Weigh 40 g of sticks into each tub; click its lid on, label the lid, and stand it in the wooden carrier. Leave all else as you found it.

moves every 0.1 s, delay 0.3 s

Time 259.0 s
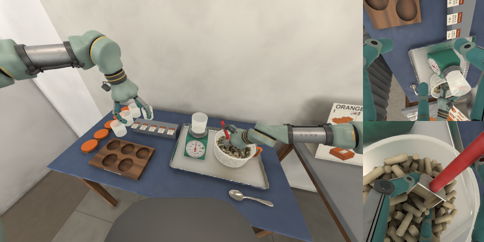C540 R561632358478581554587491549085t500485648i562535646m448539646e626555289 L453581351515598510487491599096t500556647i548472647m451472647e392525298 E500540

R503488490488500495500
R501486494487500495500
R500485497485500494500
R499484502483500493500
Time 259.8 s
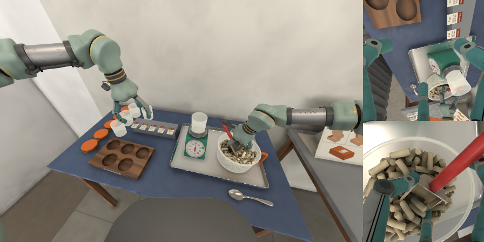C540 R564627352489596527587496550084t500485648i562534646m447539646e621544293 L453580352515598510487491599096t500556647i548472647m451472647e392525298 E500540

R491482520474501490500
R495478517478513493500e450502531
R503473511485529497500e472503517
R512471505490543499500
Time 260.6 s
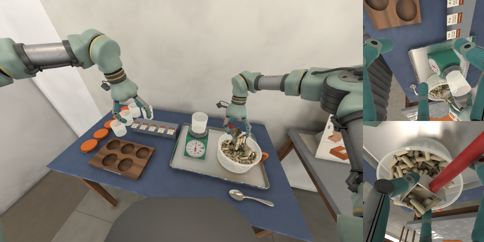C540 R563613360499598479598505518084t500485648i562534646m447539646e595536311 L453580351515598510487491599096t500556647i548472647m451472647e392525298 E500540

R519492496500549500500
R519494494500549501500
R520495492499550502500
R520496490498550503500
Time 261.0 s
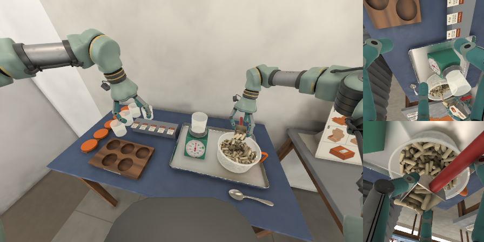C540 R569607360486597479592504461084t500485648i562534646m447539646e601535308 L453580351515598510487491599096t500556647i548472647m451472647e392525298 E500540

R519496489498549504500
R514496491498537503500e523503478
R507497494
hold
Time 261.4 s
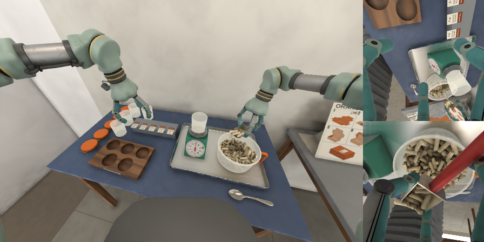C540 R576606358475596490555505416084t500485648i562534646m447539646e612537300 L453580351515598510487491599096t500556647i548472647m451472647e392525298 E500540

hold
hold
hold
hold
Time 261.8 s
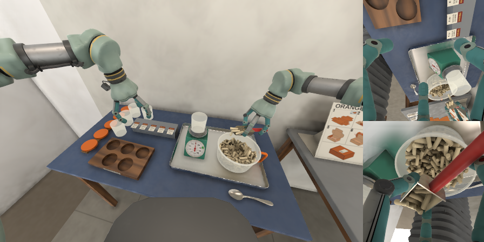C540 R578606357470595495532505405084t500485648i562534646m447539646e619538294 L453580352515598511487491599096t500556647i548472647m451472647e392525298 E500540

hold
hold
hold
hold
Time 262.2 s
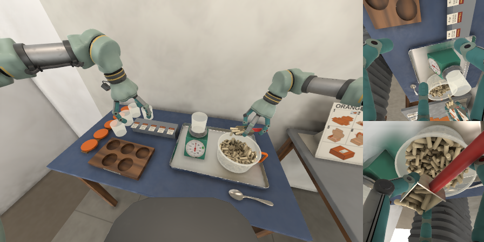C540 R578606357471595495532505405084t500485648i562534646m447539646e619538294 L453580351515598510487491599096t500556647i548472647m451472647e392525298 E500540

hold
hold
hold
hold
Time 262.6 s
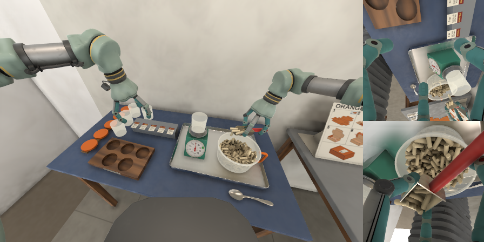C540 R578606357471595495532505405084t500485648i562534646m447539646e619538294 L453580351515598510487491599096t500556647i548472647m451472647e392525298 E500540

hold
hold
hold
hold
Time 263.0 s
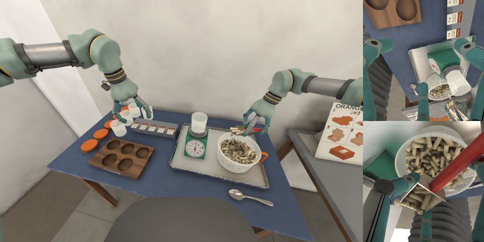C540 R578606357471595495532505405084t500485648i562534646m447539646e619538294 L453580351515598510487491599096t500556647i548472647m451472647e392525298 E500540

hold
hold
hold
hold
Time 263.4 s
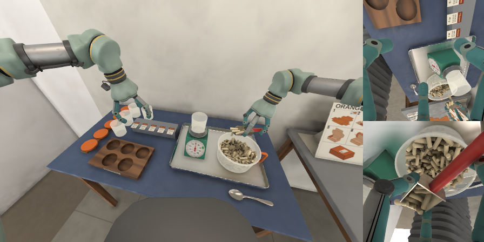C540 R578606357471595495532505405084t500485648i562534646m447539646e619538294 L453580351515598510487491599096t500556647i548472647m451472647e392525298 E500540

hold
hold
hold
hold
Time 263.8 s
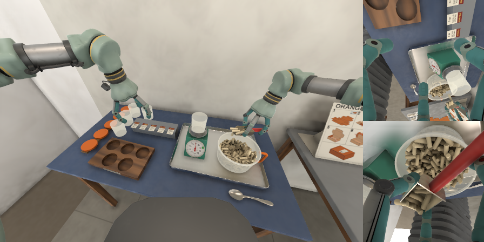C540 R578606357471595495532505405084t500485648i562534646m447539646e619538294 L453580351515598510487491599096t500556647i548472647m451472647e392525298 E500540

R492489503
R483480508
R468474516500498500500
R456475522500496501500
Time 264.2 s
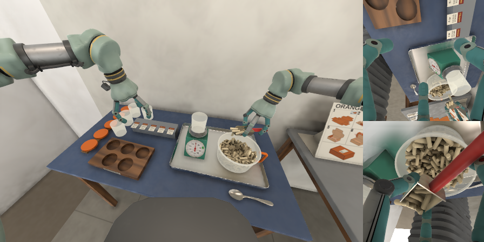C540 R578606357471595495532505405084t500485648i562534646m447539646e619538294 L453580351515598510487491599096t500556647i548472647m451472647e392525298 E500540

R447478527500494501500
R444480529500494502500
R444480529500495502500
R446481528500495502500
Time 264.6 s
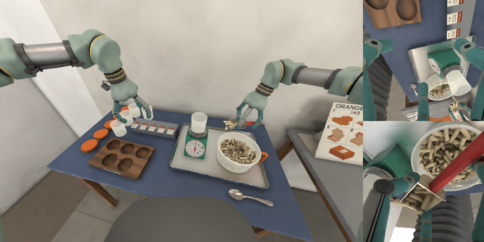C540 R568598363470595494535505406084t500485648i562534646m447539646e612534299 L453580352515598511487491599096t500556647i548472647m451472647e392525298 E500540

R452482525500496501500
R458484521501496499500
R468485512504495488500
R475485505508494475500
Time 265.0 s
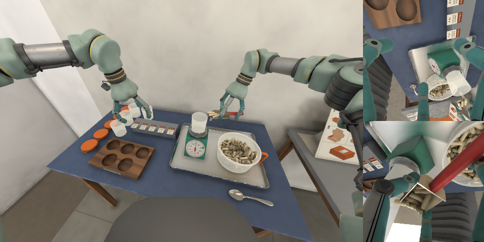C540 R549592373469595492541505409084t500485648i562534646m447539646e595533310 L453580351515598510487491599096t500556647i548472647m451472647e392525298 E500540

R481484498512495465500
R484484494514497462500
R487484493515499462500
R489485494514500463500e447478496
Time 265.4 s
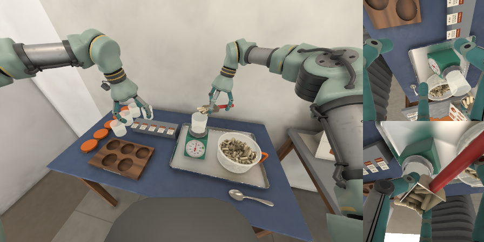C540 R538588378485599495547502412084t500485648i562534646m447539646e578529315 L453580351515598510487491599096t500556647i548472647m451472647e392524297 E500540

R491487495512500468500e452488498
R493489496510500473500e459497500
R494491496508500478500e465500500
R493492495507500481500e468502500
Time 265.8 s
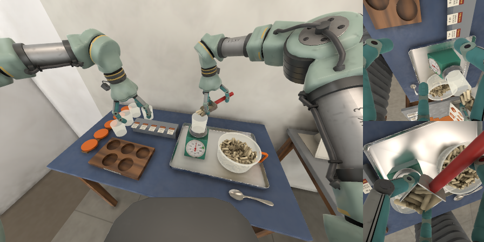C540 R535583377529595511548496412084t500485648i562534646m447539646e563517314 L453580351515598511487491599096t500556647i548472647m451472647e392525298 E500540

R492492495507500482500e468504501
R491492494506500483500
R494494496505500488500
hold
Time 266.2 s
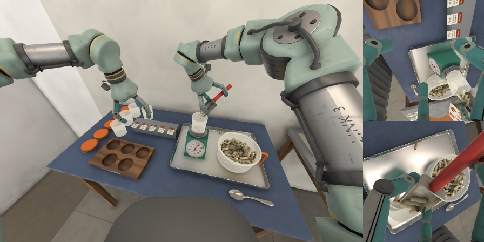C540 R533579376552583520546492412084t500485648i562534646m447539646e550515313 L453580351515598510487491599096t500556647i548472647m451472647e392525298 E500540

R501498498501500498500
hold
hold
hold
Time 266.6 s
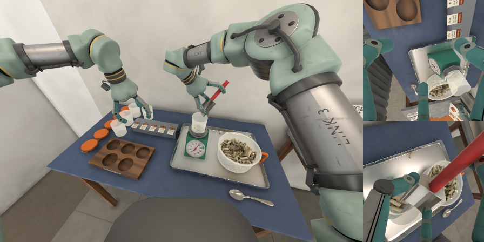C540 R531578375563574525545491411084t500485648i562534646m447539646e543515312 L453580351515598511487491599096t500556647i548472647m451472647e393525298 E500540

hold
hold
hold
R502500499
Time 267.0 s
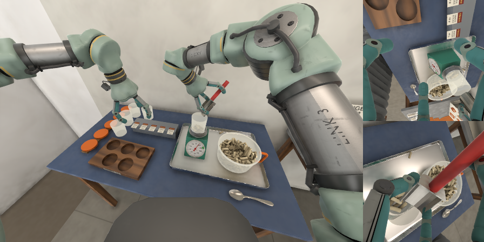C540 R531578375563574525545491411084t500485648i562534646m447539646e542515312 L453580351515598510487491599096t500556647i548472647m451472647e392525298 E500540

R503500499
hold
hold
hold
R503483497e502499500
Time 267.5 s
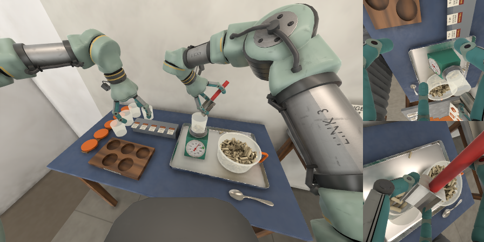C540 R531578375563574524545491411084t500485648i562534646m447539646e543515312 L453580351515598510487491599096t500556647i548472647m451472647e392525298 E500540

R507471494500502500500e505493496
R519473484500510500500
R531490473501520499500
R543511464501528498500
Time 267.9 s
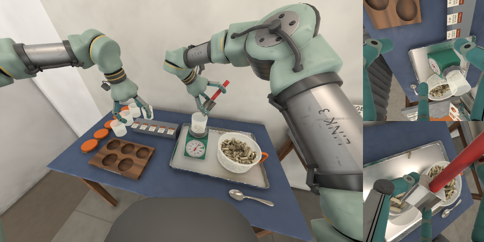C540 R532576375563574524545491411084t500485648i562534646m447538646e543515312 L453580351515598510487491599096t500556647i548472647m451472647e392525298 E500540

R549523459501532498500
R552530457501533498500
R553531456501533498500
R553531455501533497500
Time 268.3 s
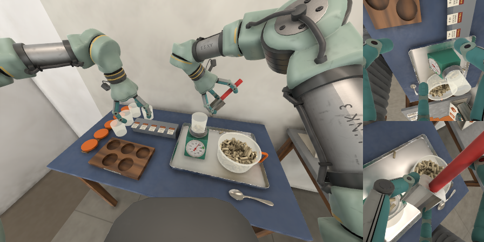C540 R542573367568573510524491403084t500485648i562534646m447538646e548511311 L453580351515598511487491599096t500556647i548472647m451472647e392525298 E500540

R553530455501533498500
R553531455501533498500
R553531456501533498500
R553531455501533498500
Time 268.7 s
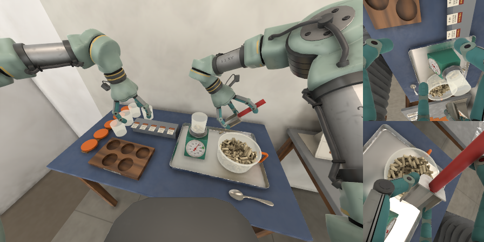C540 R560584351569571485485493401084t500485648i562534646m447538646e562514312 L453580351515598510487491599096t500556647i548472647m451472647e392525298 E500540

R553530456501533498500
R548527460501529498500e557528488
R539525468501524498500
R521531484501515499500
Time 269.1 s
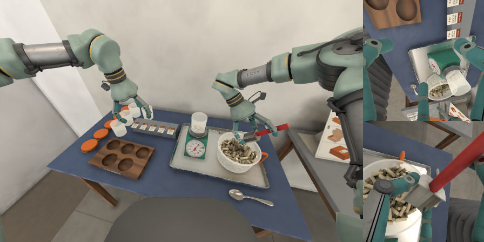C540 R577595336559570460449495414084t500485648i562534646m447538646e581520311 L453580351515598510487491599096t500556647i548472647m451472647e392525298 E500540

R504539499500508499500
R493545510
R488545515499500499500
R488538517496499497500
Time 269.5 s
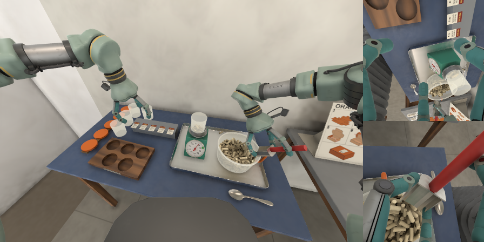C540 R589605326548570447428497431084t500485648i562534646m447538646e598529307 L453580351515598511487491599096t500556647i548472647m451472647e391525298 E500540

R488531517494500496500e464535524
R490525513497500498500e477532516
R493524509503500502500
R494522507506500504500
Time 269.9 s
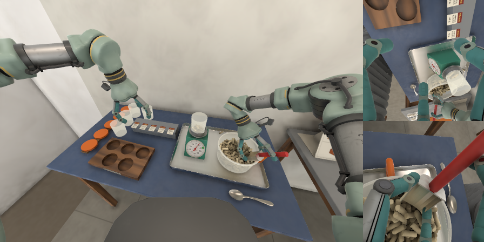C540 R586620331549567444427496432084t500485648i562534646m447539646e594542314 L453580351515598510487491599096t500556647i548472647m451472647e392525298 E500540

R494520509506500504500
R492515512506500504500
R491510515508499505500
R490506516510499506500
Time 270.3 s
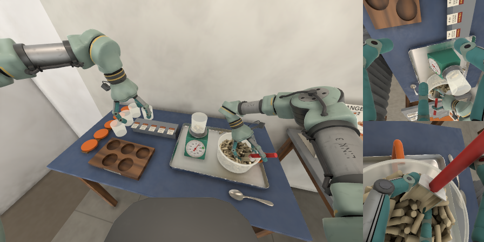C540 R583628335548568445427496432084t500485648i562534646m448539646e589551317 L453580351515598511487491599096t500556647i548472647m451472647e392525298 E500540

R490504516512500507500i502505501m495487501
R489504515513500507500i503508500m495485501
R489503515514500508500i503509500m496485501
R489501516512500507500i504500500m499483501
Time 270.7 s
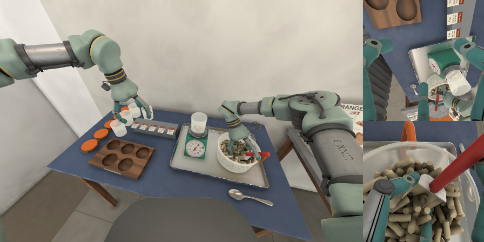C540 R580631340544574450427497431083t500486648i561533647m448539646e589554318 L453580352515598511487491599096t500556647i548472647m451472647e392525298 E500540

R489498516510500506500i505489500m503480500
R489495515510500506500i501483501m506479501
R490491513511501507500
R492487509512501508500
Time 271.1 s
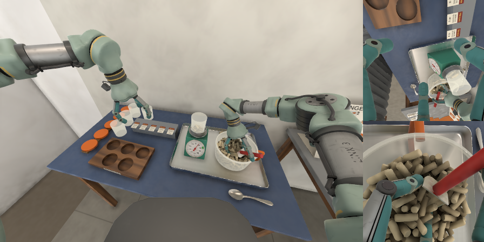C540 R576633345537585461428500431090t500491646i566548645m446541646e593554316 L453580352515598511487491599096t500556647i548472647m451472647e392525299 E500540

R495483507512500508500
R497481503513500508500
R499479500513500508500
R501479497514500509500
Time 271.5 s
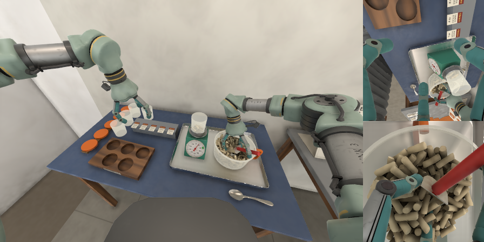C540 R573631349530591470427502431089t500490647i567542644m446542645e596554314 L453580352515598510487491599096t500556647i548472647m451472647e392525298 E500540

R503479494515500510500
R506479490517500512500
R508479487519500514500
R512481482522500515500
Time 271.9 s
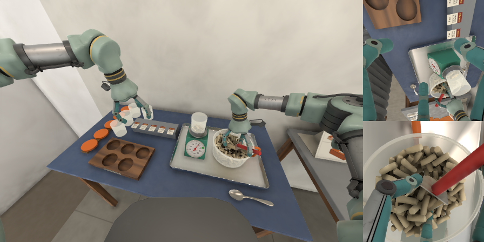C540 R573625350522596484427505432088t500490647i566542645m446542645e605551309 L453580351515598510487491599096t500556647i548472647m451472647e392525298 E500540

R514481480522498516500
R513479489518485516500
R509475503512469514500
R506473515509457511500
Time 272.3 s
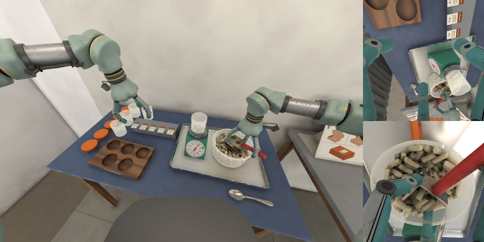C540 R575619346506600507426509433088t500490647i566542645m446542645e620552296 L453580351515598510487491599096t500556647i548472647m451472647e392525298 E500540

R504475520507453509500
R503479521505452508500
R501483520503451507500
R500487519501450506500
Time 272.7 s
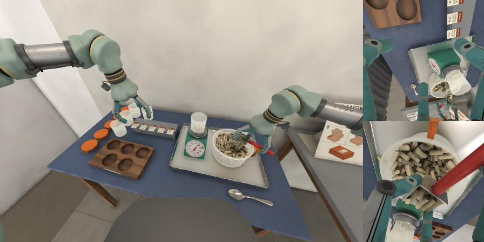C540 R578612348484597520451510413088t500490647i566542645m446542645e631554282 L453580352515598511487491599096t500556647i548472647m451472647e391525299 E500540

R498490518501453505500
R498494512501466503500
hold
hold
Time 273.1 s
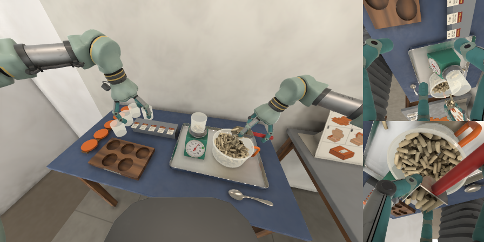C540 R578606355467594509505511401088t500490647i566542645m446542645e629553285 L453580352515598510487491599096t500556647i548472647m451472647e392525298 E500540

hold
hold
hold
hold
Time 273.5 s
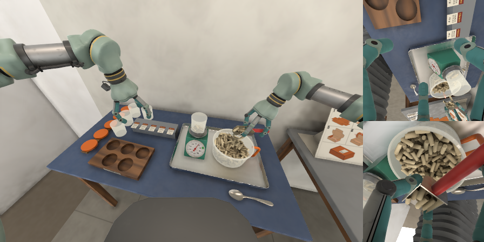C540 R578606357464593502527512404088t500490647i566542645m446542645e625552290 L453581351515598510487491599096t500556647i548472647m451472647e392525298 E500540

R498498500
hold
hold
R498498499
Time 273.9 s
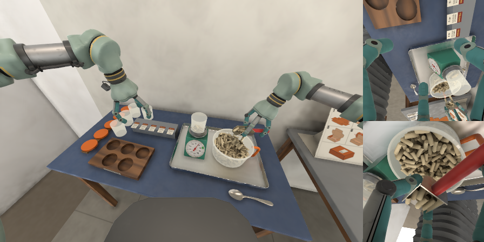C540 R578606357464593502527512404088t500490647i566542645m446542645e625552290 L453580352515598510487491599096t500556647i548472647m451472647e392525298 E500540

hold
hold
hold
hold
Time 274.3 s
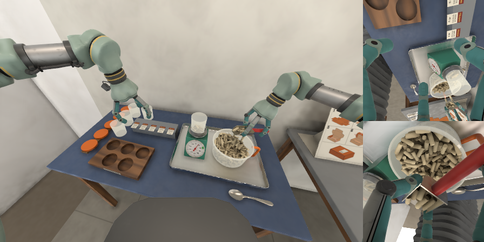C540 R577605357464593502527512404088t500490647i566542645m446542645e625552290 L453580351515598510487491599096t500556647i548472647m451472647e392525298 E500540

hold
hold
hold
hold
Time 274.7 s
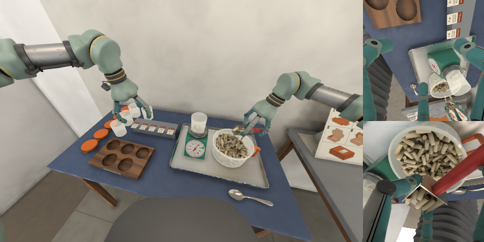C540 R577605357464593502527512404088t500490647i566542645m446542645e625552290 L453580351515598510487491599096t500556647i548472647m451472647e392525298 E500540

hold
hold
hold
hold
